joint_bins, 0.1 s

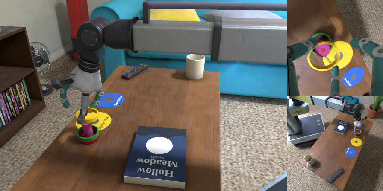R joints 45 147 157 -1 -70 60, 630 -591 99, 23 -25 -94, -29 -94 18, 72, tips 0 -45 147, 35 20 146, -39 23 147. Torso joints 270. Camera 784 66 497, -43 -76 -49, -86 51 -3

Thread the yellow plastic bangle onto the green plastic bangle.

128 128 128 129 127 127 124 128 128 128 130 129 128 128 128 128 128
